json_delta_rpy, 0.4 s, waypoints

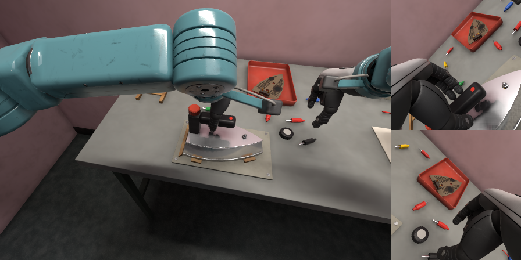R 481 -309 906, -1 0 -100, 95 -30 0, 30, tips 15 16 125, 15 78 126, 6 43 74. L 487 -82 909, 1 2 -100, -94 33 0, 38, tips 14 -20 124, 23 -73 125, 5 -73 126. Base. Camera 212 -8 1206, 63 -7 -77, -10 -99 0

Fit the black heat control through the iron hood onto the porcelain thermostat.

{"right": {"position": {"x": 19.0, "y": 20.8, "z": -49.2}, "rotation": {"roll": 0.1, "pitch": -0.2, "yaw": 0.0}, "thumb": {"thumb_x": 0.1, "thumb_y": -0.2, "thumb_z": 0.0}, "index": {"index_x": 0.0, "index_y": 0.1, "index_z": 0.0}, "middle": {"middle_x": 0.5, "middle_y": 0.2, "middle_z": 0.0}}, "left": {"position": {"x": 0.1, "y": 35.3, "z": 73.3}, "rotation": {"roll": -0.2, "pitch": 0.0, "yaw": 0.5}, "grip": 0.40, "thumb": {"thumb_x": 0.7, "thumb_y": -0.4, "thumb_z": 0.0}, "index": {"index_x": 0.4, "index_y": -0.2, "index_z": 0.0}, "middle": {"middle_x": 0.4, "middle_y": -0.4, "middle_z": 0.0}}, "base": {"forward": -0.4, "left": -0.4, "turn_left": 0.0}}
